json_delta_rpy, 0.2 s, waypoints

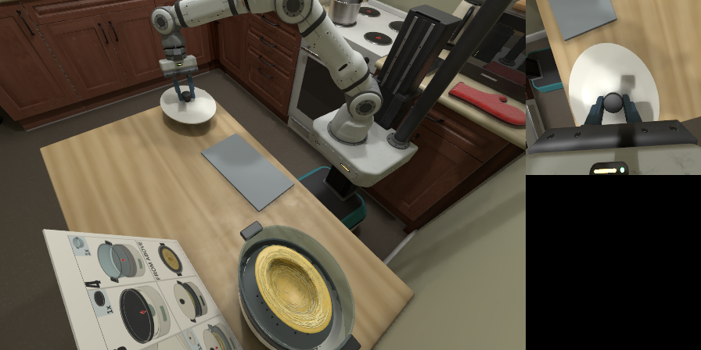R 576 -349 967, 5 31 -95, 99 -15 0, 33. Base. Camera 808 390 1499, -39 -47 -79, -82 57 7

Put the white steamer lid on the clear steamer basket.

{"arm": {"position": {"x": 0.4, "y": 8.4, "z": 9.7}, "rotation": {"roll": 0.0, "pitch": -0.1, "yaw": 0.0}, "grip": 0.00}, "base": {"forward": 0.2, "left": 0.0, "turn_left": 0.0}}
